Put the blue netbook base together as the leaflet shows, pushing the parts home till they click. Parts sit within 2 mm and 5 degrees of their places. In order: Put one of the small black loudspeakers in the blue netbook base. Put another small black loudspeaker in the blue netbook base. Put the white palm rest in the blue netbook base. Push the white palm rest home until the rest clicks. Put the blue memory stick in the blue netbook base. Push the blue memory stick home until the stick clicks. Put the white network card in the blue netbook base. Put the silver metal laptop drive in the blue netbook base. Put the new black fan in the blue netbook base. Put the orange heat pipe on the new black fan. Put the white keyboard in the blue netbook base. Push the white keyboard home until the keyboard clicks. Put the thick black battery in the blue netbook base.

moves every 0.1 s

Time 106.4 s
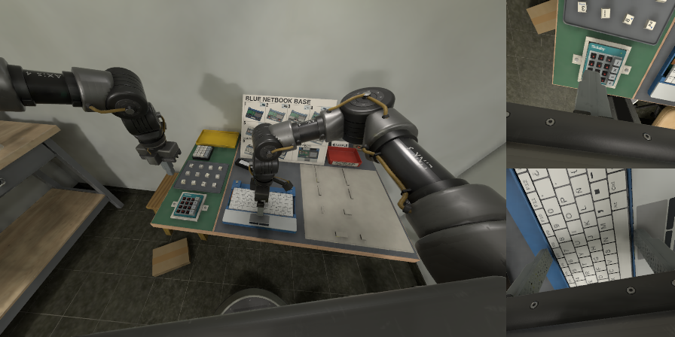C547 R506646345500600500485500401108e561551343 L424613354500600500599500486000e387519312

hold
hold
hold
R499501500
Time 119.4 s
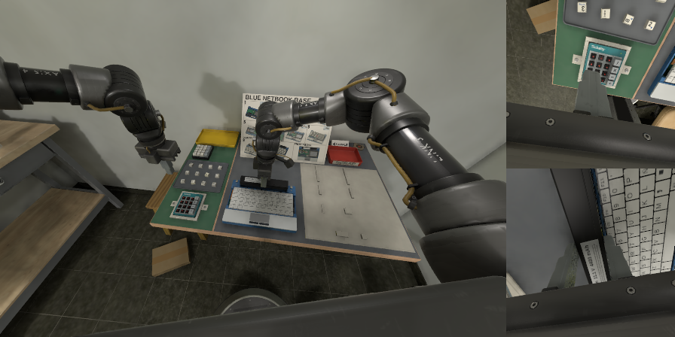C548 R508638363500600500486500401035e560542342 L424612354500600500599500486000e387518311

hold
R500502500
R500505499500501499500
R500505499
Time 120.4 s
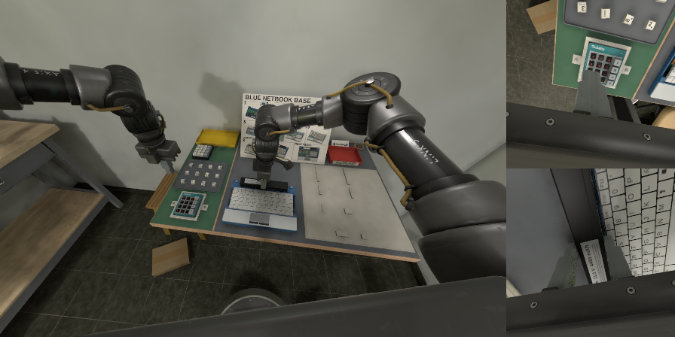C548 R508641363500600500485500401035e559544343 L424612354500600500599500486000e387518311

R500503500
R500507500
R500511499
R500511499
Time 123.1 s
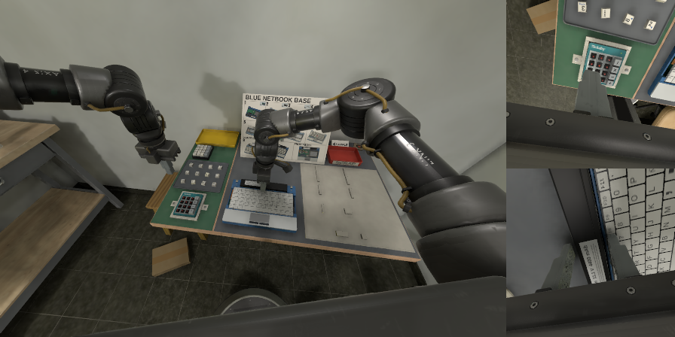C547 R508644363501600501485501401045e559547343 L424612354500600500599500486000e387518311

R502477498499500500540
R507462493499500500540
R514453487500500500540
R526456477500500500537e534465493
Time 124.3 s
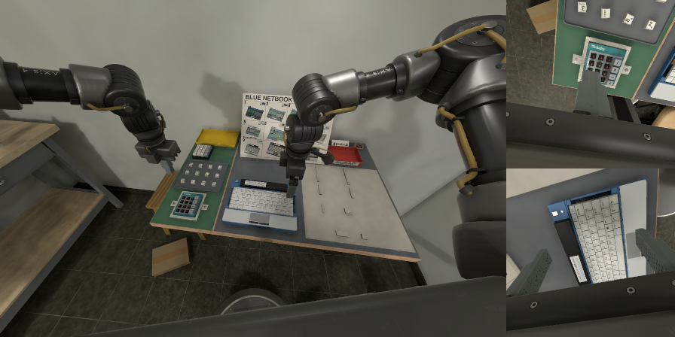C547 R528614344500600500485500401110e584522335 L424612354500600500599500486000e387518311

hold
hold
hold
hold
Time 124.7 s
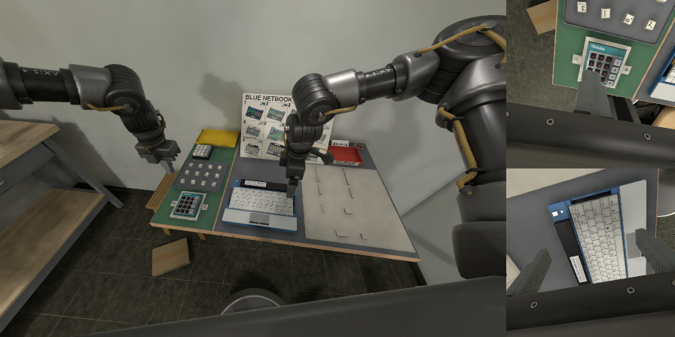C547 R528614344501600500485500401110e583522335 L424612354500600500599500486000e387518311

hold
hold
hold
hold
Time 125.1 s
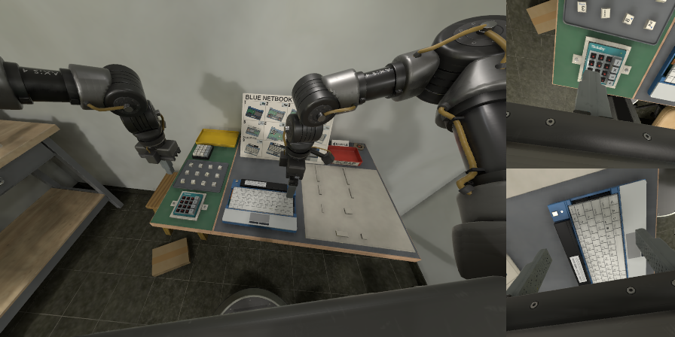C547 R528614344501600500485500401110e583522335 L424612354500600500599500486000e387518311

done
